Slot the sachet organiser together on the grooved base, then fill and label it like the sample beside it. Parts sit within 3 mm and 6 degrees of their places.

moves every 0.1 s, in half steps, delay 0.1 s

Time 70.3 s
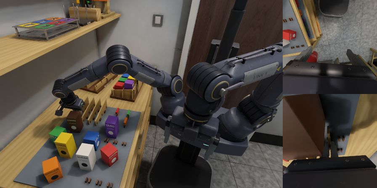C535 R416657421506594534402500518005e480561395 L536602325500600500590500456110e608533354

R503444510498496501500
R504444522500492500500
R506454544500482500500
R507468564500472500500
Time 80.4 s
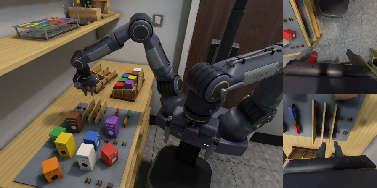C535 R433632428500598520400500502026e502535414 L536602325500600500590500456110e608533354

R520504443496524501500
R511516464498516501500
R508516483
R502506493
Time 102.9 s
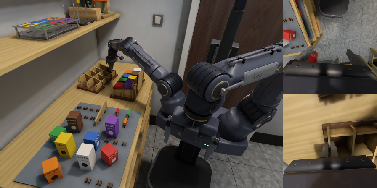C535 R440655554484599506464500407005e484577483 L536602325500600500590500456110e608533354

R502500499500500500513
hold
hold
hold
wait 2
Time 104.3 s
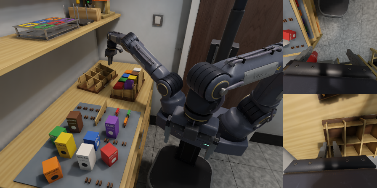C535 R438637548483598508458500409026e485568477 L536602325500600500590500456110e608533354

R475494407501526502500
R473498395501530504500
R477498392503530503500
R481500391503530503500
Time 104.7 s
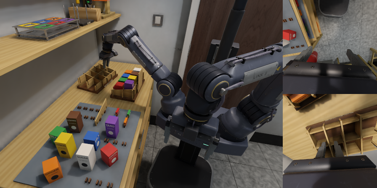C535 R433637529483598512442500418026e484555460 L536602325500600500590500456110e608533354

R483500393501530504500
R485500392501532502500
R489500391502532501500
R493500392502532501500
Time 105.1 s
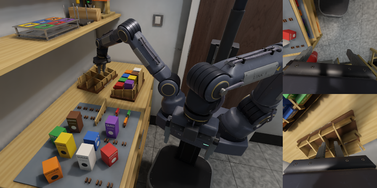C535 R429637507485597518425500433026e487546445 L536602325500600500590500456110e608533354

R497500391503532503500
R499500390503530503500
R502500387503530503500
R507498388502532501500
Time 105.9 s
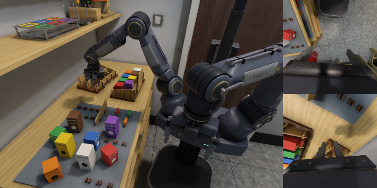C535 R431638461492596528404500472026e498536427 L536602325500600500590500456110e608533354

R527500393502532501500
R528500391504532501500
R532500390504532499500
R535500393502532499500
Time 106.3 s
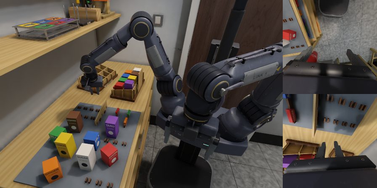C535 R437638438498595532400500494026e501535418 L536602325500600500590500456110e608533354

R538500396502532501500
R535502408502528501500
R533504423502524499500
R523512446502516499500
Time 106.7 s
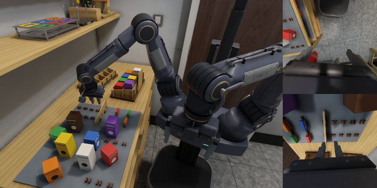C535 R444639419504594534401499514026e503536408 L536602324500600500590500456110e608533354

R514520469502510499500
R507514488
hold
R504498501
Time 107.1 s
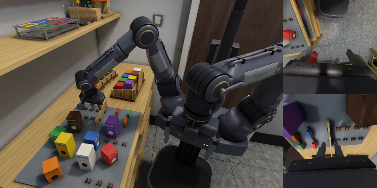C535 R445642415506594535402500518026e503538404 L536602325500600500590500456110e608533355

hold
R502502501
R501520502498500501500
R502540501
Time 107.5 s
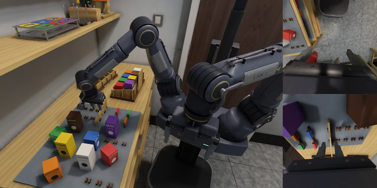C535 R445643415506594534402500518026e502538404 L536602325500600500590500456110e608533354

R502552501
R502558501
R502550501
R502536501
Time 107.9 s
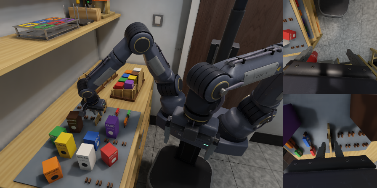C535 R445655415506594534402500518026e497544398 L536602324500600500590500456110e608533354

R502516499
hold
hold
R502498501500500500474
hold
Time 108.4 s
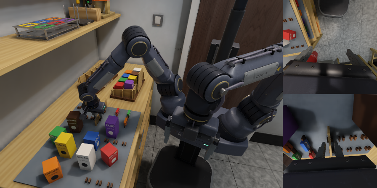C535 R445657415506594534402500518026e496545397 L536602325500600500590500456110e608533354

R502500499
hold
hold
R502498501
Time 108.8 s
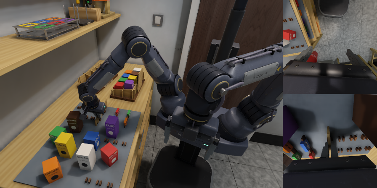C535 R445658415506594534402500518005e496545397 L536602325500600500590500456110e608533354

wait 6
R502498501
hold
hold
R503480503
R503460503
R499446511500496500500e520472534
R495444520500490500500e517472541
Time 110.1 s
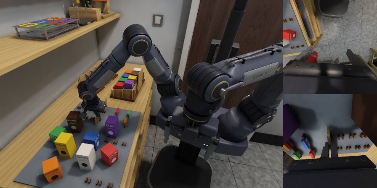C535 R446653415506594534402500518005e498542401 L536602325500600500590500456110e608533354

R484458540500480500500
R476474556500472500500
R467482569500466500500
R462482573500462500500
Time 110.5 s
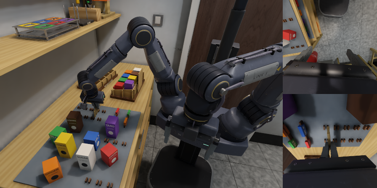C535 R441645424501594534400500502005e499538410 L536602325500600500590500456110e608533354

R460482573501460502500
R458482574501460502500
R457480572502460501500
R457480572502460499500
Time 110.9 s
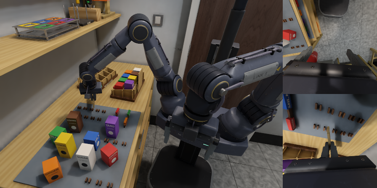C535 R431641441490594533404500471005e498537419 L536602325500600500590500456110e608533354

R457482572500462500500
R460482573500462500500
R464482572501462502500
R464482574501460502500
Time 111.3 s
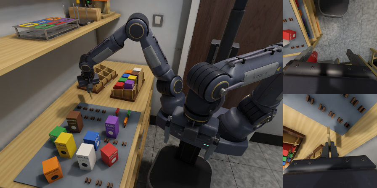C535 R422638456482594529416500446005e496537426 L536602325500600500590500456110e608533354

R469482577500460500500
R473482576500460500500
R480482578501460502500
R486482578501460502500
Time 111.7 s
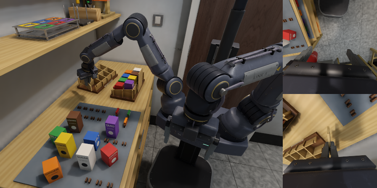C535 R416635470475594523432500427005e494539434 L536602325500600500590500456110e608533354

R495482580500460500500
R500486577500462500500
R506492567500468500500
R508500552501474502500
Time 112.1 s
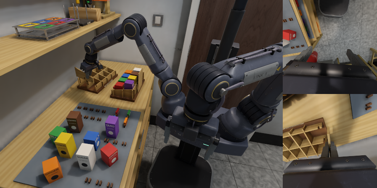C535 R415632486469594515454500411005e492541442 L536602325500600500590500456110e608533354

R510512535502482501500
R507522519502490499500
R504516507
hold
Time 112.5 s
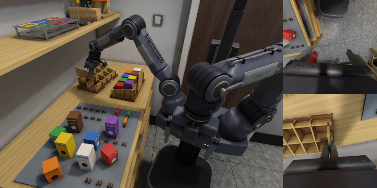C535 R416636492468594513464500407005e491543445 L536602325500600500590500456110e608533354

hold
hold
R504500499
R504504499
R502506499498500501500
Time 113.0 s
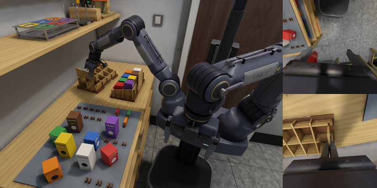C535 R416636492468594513464500407005e491543445 L536602325500600500590500456110e608533354

R502508499
R502508499
R502510499
R502510501
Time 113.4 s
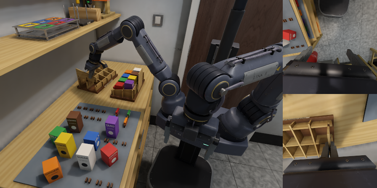C535 R415639491468594512464500407005e490544446 L536602325500600500590500456110e608533354

R502510501
R502508501
R502508499
R504510499
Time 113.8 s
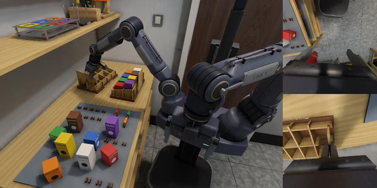C535 R415641492468594512464500407005e489544446 L536602325500600500590500456110e608533354

R504510501
R502510501
R502508501
R502510501
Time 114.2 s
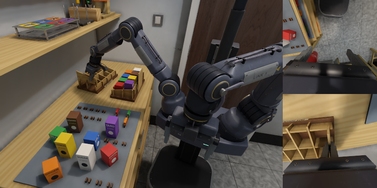C535 R415644492468594512464500407005e488545446 L536602325500600500590500456110e608533354

R502508501
R502510501
R502510499
R502510499
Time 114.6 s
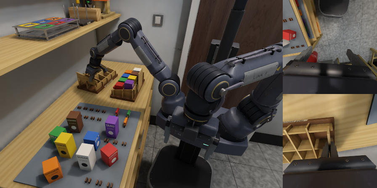C535 R416646492468594512464500407005e487546447 L536602325500600500590500456110e608533354

R502508501
R502508501
R502510501
R502510499
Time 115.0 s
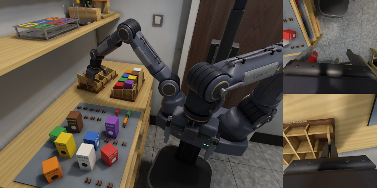C535 R415648492468594512464500407005e486547447 L536602325500600500590500456110e608533354

R502508501
R502508501
R502510501
R502510499
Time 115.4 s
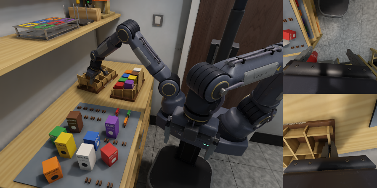C535 R415650492468594512464500407005e485548447 L536602325500600500590500456110e608533354

R502510499
R502508501
R502510501
R502510501
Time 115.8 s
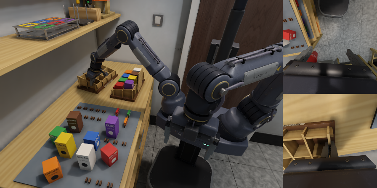C535 R415653492468594512464500407005e484549448 L536602325500600500590500456110e608533354

R502510499
R502506499
hold
R502502501
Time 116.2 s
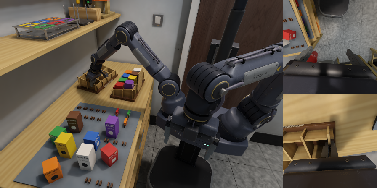C535 R415655491468594512464500407005e483550448 L536602325500600500590500456110e608533354

hold
hold
R502498501
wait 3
R502498499500500500513
hold
hold
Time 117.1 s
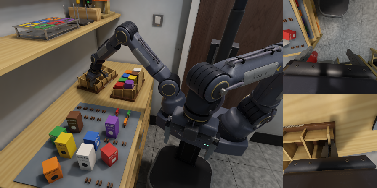C535 R415654491468594512464500407011e483550448 L536602325500600500590500456110e608533354

R502498501
R502490501
R502468501
R502442501
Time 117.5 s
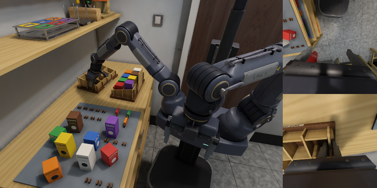C535 R415652492468594512464500407018e484549448 L536602325500600500590500456110e608533354

R502422499501500502500
R500422492501504502540
R495440472501510504540
R490464447501518504540
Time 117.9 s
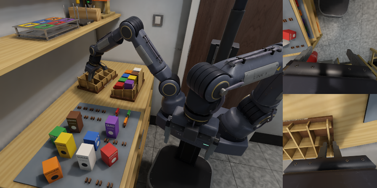C535 R415638489467593513461500408018e490543444 L536602325500600500590500456110e608533354

R488482420504528505540
R494490402506534507540
R506490393507536509528
R522490392505538509500
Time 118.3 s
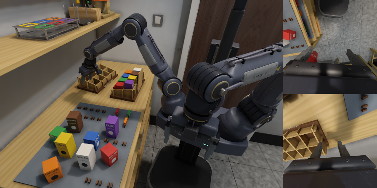C535 R414635470467591524442501419062e495538433 L536602324500600500590500456110e608533354

R538492398505538509500
R550494401507538509500
R561492406508536506500
R571492412508536506500
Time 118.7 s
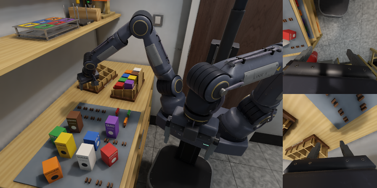C535 R423634450470588537423500436063e502534423 L536602325500600500590500456110e608533354

R581490416508538506500
R584492419508538506500
R584492421508538506500
R586492420509538504500
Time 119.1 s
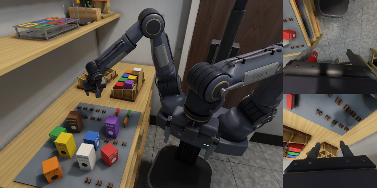C535 R442632432479584550407499462063e512531413 L536602325500600500590500456110e608533354

R585492418509538502500
R585492417509538502500
R581494411509538502500
R574494407508538500500
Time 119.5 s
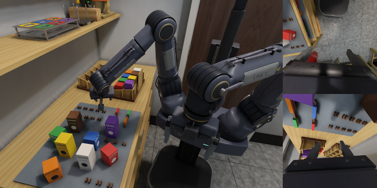C535 R459631414492579560401499488063e519533399 L536602325500600500590500456110e608533354

R564494401508538500500
R554496400508536498500
R539498406508532498500
R524504423505526496500
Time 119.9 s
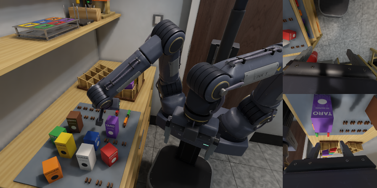C535 R468630398506576565400499510063e523539385 L536602324500600500590500456110e608533354

R514516446503518497500
R507520471
R503512489500504500500
hold
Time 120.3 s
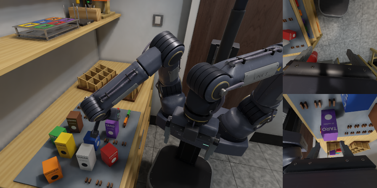C535 R469633390512574566402499519063e521545378 L536602325500600500590500456110e608533355

hold
hold
R499522502
R496542501
R498548501
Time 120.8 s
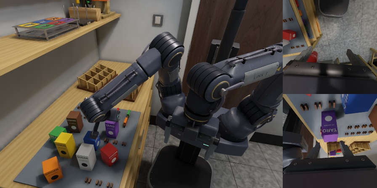C535 R469636390512574566402500519063e520547376 L536602325500600500590500456110e608533355

R500538500
R502522501
hold
hold
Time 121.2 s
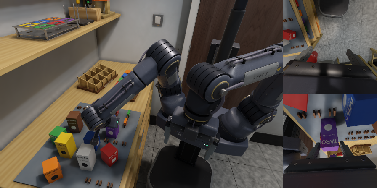C535 R469643390512574566402500518063e519550373 L536602324500600500590500456110e608533355

R502498501498500501496
hold
R502500501500500500500
hold
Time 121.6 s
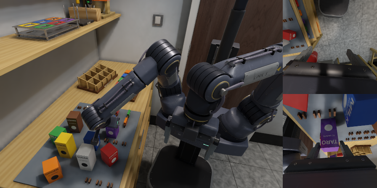C535 R469643390512575565402500518063e519550373 L536602325500600500590500456110e608533355

hold
R500498500500500500496
hold
R502498501500500500496
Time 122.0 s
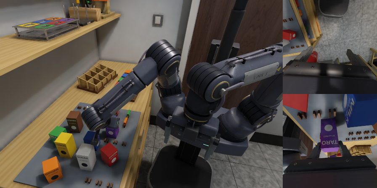C535 R468643390512574566402500518055e518550373 L536602325500600500590500456110e608533355

hold
R502498501500500500496
hold
hold
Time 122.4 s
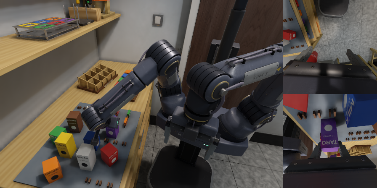C535 R469643390512574566402500518049e518550373 L536602325500600500590500456110e608533355

hold
R502498501500500500496
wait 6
R501474502
R499450504
R490442517498496501500
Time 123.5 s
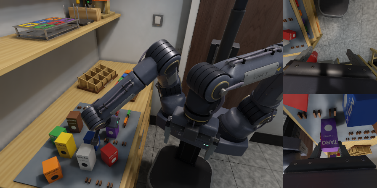C535 R468640390513574566402500519049e519547375 L536602324500600500590500456110e608533355

R479450537500490500500
R459464563500484500500
R444476584500478500500
R435482597500476500500
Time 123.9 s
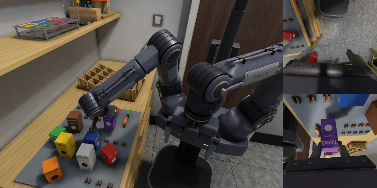C535 R462631399507575566401500510049e518542383 L536602324500600500590500456110e608533354

R433484597502476501500
R431482596502474501500e471484547
R431482596501474502500e470484550
R431482596500474500500
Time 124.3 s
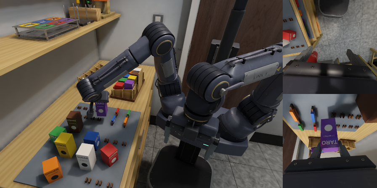C535 R447627419495574567400500492049e512538393 L536602324500600500590500456110e608533354

R431484596500474500500
R431484596501474502500
R431482598501474502500
R435482597501474502500
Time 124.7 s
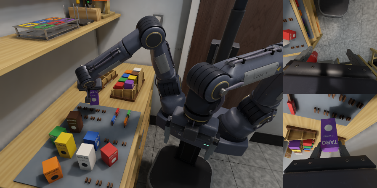C535 R432625439483574565403500474049e506536403 L536602325500600500590500456110e608533354

R438482598501474502500
R440482599501474502500
R443480603500474500500
R448480606498474501500
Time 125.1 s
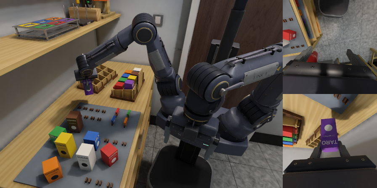C535 R419621459472574561410500457049e501536414 L536602325500600500590500456110e608533354

R452482606499474502500
R457486609501474502500
R465490607500474500500
R474492609500474500500
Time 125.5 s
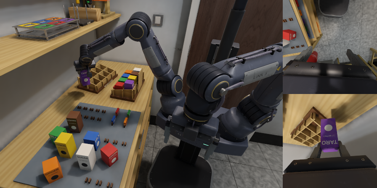C535 R408619484460575553420501440049e496537426 L536602325500600500590500456110e608533354

R482492609499476502500
R489492613499476502500e484516564
R498494613501474502500e484520562
R508494614500474500500e487520566
